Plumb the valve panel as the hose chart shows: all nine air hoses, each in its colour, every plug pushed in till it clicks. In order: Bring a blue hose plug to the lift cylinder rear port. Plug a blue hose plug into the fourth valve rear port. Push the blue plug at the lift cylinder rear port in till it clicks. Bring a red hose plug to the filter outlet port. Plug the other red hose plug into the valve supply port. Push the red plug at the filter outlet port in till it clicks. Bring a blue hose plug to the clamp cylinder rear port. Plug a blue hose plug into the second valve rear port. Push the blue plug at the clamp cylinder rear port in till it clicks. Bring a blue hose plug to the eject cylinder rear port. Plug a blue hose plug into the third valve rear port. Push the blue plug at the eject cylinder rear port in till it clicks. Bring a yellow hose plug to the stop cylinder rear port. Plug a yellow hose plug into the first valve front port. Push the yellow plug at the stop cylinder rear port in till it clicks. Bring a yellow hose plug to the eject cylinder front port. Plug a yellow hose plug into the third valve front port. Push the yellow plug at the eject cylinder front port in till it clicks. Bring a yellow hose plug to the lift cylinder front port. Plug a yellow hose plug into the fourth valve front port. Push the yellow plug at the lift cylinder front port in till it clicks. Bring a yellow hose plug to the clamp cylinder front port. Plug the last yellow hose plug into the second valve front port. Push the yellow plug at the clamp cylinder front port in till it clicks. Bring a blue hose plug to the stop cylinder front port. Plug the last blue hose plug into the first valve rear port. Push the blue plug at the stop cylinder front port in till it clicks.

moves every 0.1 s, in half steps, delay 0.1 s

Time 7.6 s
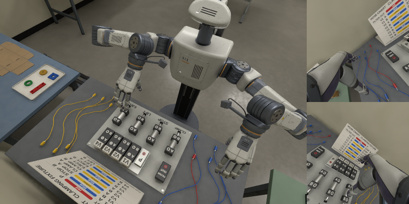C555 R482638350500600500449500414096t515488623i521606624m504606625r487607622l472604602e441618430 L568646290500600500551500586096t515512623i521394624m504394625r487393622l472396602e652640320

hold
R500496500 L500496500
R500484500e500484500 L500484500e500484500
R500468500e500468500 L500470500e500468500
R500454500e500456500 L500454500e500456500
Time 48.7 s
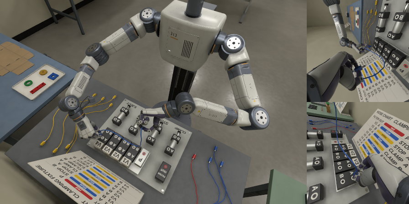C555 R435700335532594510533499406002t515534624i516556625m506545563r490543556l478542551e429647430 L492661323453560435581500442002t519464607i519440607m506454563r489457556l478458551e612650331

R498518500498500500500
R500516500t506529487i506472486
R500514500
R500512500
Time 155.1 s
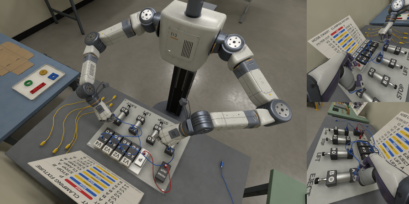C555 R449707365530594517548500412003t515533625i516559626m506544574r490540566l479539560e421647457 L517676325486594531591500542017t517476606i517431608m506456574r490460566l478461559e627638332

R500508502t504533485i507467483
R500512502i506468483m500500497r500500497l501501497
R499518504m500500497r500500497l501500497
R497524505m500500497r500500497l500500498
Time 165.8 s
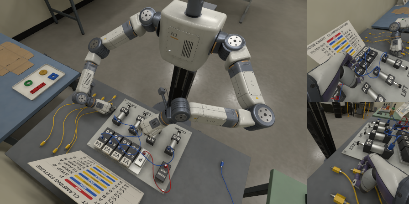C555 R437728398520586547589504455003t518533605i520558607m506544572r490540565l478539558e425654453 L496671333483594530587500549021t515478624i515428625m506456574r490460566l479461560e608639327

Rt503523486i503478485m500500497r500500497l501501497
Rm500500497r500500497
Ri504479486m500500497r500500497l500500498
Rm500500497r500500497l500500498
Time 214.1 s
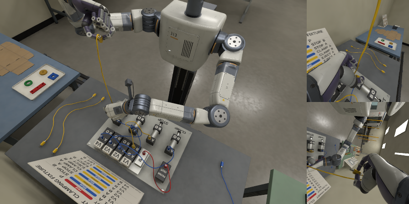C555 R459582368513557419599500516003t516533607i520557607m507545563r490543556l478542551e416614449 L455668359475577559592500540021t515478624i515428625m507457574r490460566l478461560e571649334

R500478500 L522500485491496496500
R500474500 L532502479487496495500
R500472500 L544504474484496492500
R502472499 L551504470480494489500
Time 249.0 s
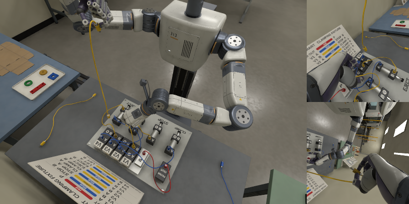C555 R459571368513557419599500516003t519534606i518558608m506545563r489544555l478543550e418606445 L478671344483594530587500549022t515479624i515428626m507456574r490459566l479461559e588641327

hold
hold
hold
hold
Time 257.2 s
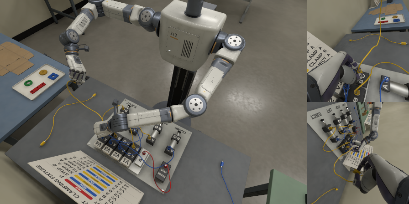C555 R404660388459575448579500438003t518534606i518558608m506545563r489543556l477542551e424616504 L441698344494594534599500516002t515467624i516445625m507455563r490458556l478459551e548645344

hold
hold
hold
L500508500
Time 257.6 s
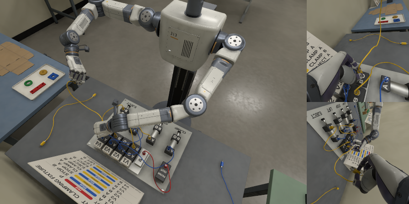C555 R403661389459576449578500438003t518534606i518558608m506545563r489543556l477542551e424616504 L441699344494594534599500516002t515467624i516445625m507455563r490458556l478459551e548645344

L500516500501500502500e502504500
L500520500501500504500e504504499
L500518500501500504500e504504499
L500516500e501504502
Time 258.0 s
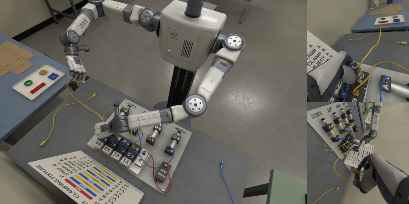C555 R403661389459576449578500438003t518534606i518558608m506545563r489543556l477542551e424616504 L441701344493594534599502516002t515467624i516445625m507455563r490458556l478459551e549646344

L500516500
L500514500
L500512500
L500510500
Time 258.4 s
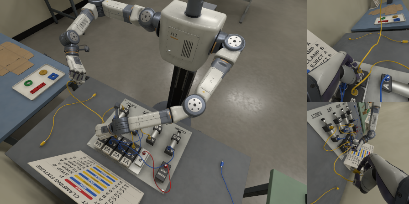C555 R403661389459576449578500438003t518534606i518558608m506545563r489543556l477542551e424616504 L441705344492594535599502516002t515467624i516445625m507455563r490458556l478459551e548647345

L500512500t504469487i506530485r500499499
L502512500
L502516499
L502518499
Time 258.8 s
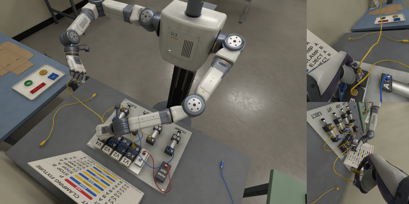C555 R404661389459575449578500438003t518534606i518558608m506545563r489543556l477542551e424616504 L441706344492594534599503516002t515466624i516444626m507455563r490457556l478459551e548648346

L502522499500500500500i506532484l500499500
hold
hold
hold
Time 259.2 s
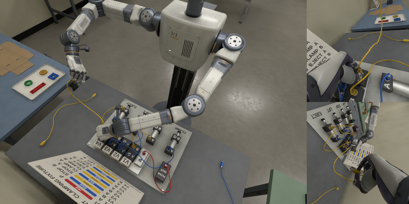C555 R404660389459575449578500438003t518534606i518558608m506545563r489543556l477542551e424616504 L441707344491593534599504516002t515466624i516444626m507455563r490457555l478458551e548649346

L502520499
L504526499
L504530499
L505534497
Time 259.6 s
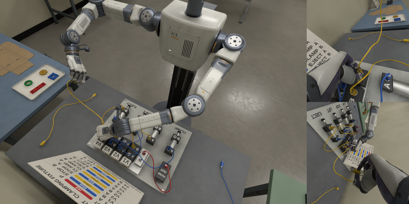C555 R404660389459575449578500438003t518534606i518558608m506545563r489543556l477542551e424616504 L441707344490593534599505516002t515466624i516444626m507455563r490457555l478458551e548649346

L505538497
L505542497
L504536499
L506534500
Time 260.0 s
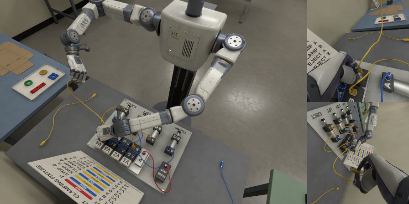C555 R404660389459575449578500438003t518534606i518558608m506545563r489543556l477542551e424616504 L441709344490593534599505516002t516466624i517444626m507455563r490457555l478458551e548650347

L504524499
L502516500
L502514500
hold
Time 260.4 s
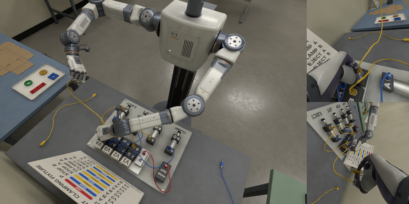C555 R404661389459575449578500438003t518534606i518558608m506545563r489543556l477542551e424617504 L441708344490593534599504516002t515466624i517444626m507455563r490457555l478458551e548650347

hold
Rt501508496i502492495 L502510500t503471488i505530484r500500501
Rt501510495i502490494 L502504499t502483494i503516492m500500502r500501502l501502502
L502504499t501502499i500495498m500501507r500502506l501503504
R500502498 Lt500511500i498485499m499501508r500502509l501502507
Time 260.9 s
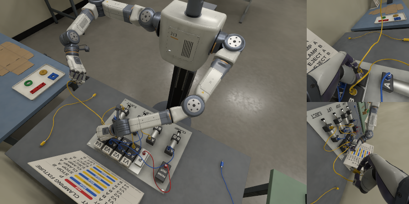C555 R404661389459576449578500438003t518534606i519558608m506545563r489543556l477542551e424617504 L441708344491594534599504516002t515466624i517444626m507455563r490458556l478458552e548650347

R508504492498500501500 L501500496t499513501i497485500m499500507r500501508
R517510484 L500496492m499500508r499500506
R530518471495500503500 L500488485t500504500i499497500r499500504l500500502
R545524460492500506500 L501478480m500500505r500500503e501478488
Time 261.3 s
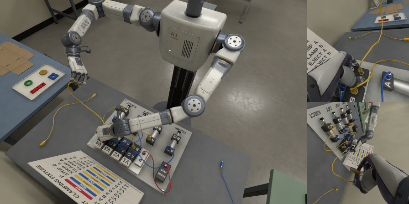C555 R406662387458575448578500438003t518534606i518558608m506545563r489543556l477542551e424617504 L442708343491594534599503516021t515478625i515428625m506457574r490460566l479461559e548650347

R560532449490500508500 L504460474i500501500r500500502e505468481
R571536442489500510500 L509446473
R574538438489500510500 L519440474500502500500r500500499
R576538437487500509500t501512494i503489493e488550450 L531444475500504498500m500500498r500500498
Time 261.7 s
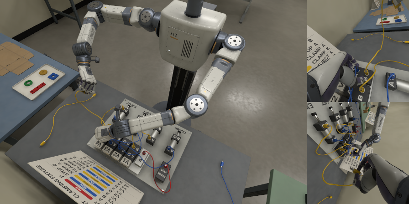C555 R418668376454568443578500438003t518534606i518558608m506545563r489543556l477542551e422623499 L443699339492594534599503516021t515478624i515428625m506457577r490460568l478461560e549645343

R578536446487500509500t501511494 L551454472500508498500
R584534453487500511500 L566466469500512498500m500500498
R588532469487500511500 L579480464500514498500
R594530479484500513500i495491494 L587486460500516498500m500500499e566496467
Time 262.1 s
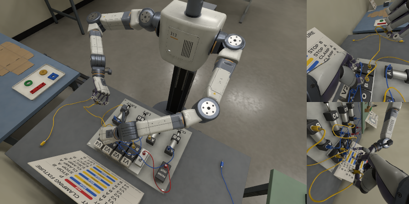C555 R434675365450560438578500438002t517534607i526556607m506545563r489543556l477542551e420635489 L454691332495594534599502510021t515478624i515428625m506457575r490460567l479461560e558641336

R595526491482500514500 L588492461500516498500e567498472
R598524498482500514500t503511493 L588490463499516498500e566496476
R599522500484500514500 L579492466500514498500e556496481
R599524500484500514500 L568492470500512498500
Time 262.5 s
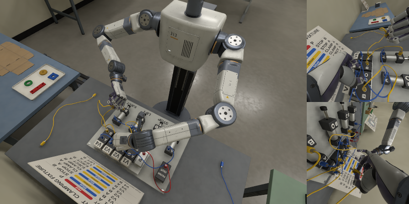C555 R454680363445548431578500438003t519534606i520558607m506545563r489543556l477542551e425652485 L472688324499594534600501499021t515478624i515428625m506457575r490460567l478461560e573640330

R597526502484500513500 L549494477500510498500
R588528502484500513500 L530496487500506498500
R575534505487500511500 L514498493500504498500
R560540507489500510500
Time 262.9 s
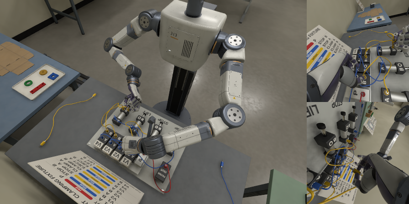C555 R473685363442535427578500438003t519534606i519558607m506545563r489543556l477542551e438672483 L481687320502594534600500493021t515478624i515428625m506457574r490460567l478461560e580640328

R546544507492500506500 L500500500
R533546506493498504500
R525544508495498505500
R521538507
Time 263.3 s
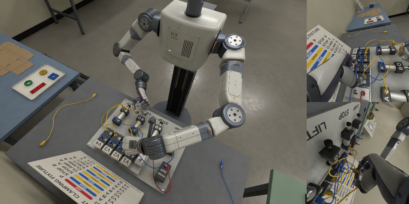C555 R482694364441528425579500438003t519534606i519558607m506545563r489543556l477542551e451682486 L481687320503594534600500493021t515478624i515428625m506457574r490460567l479461560e580640328

R515528506498500501500
R510520502498500501500
hold
hold
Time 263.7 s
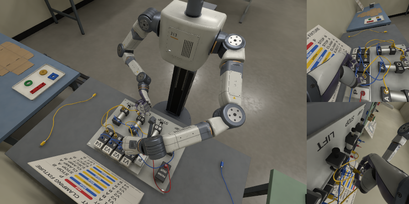C555 R485699365440526424579500438003t519534606i519558607m506545563r489543556l477542551e457685490 L481687320503594534600500493021t515478624i515428625m506457574r490460567l479461560e580640328

hold
R500506500
R500512500501500502500
R498518500503500505500
R498518500503500505500
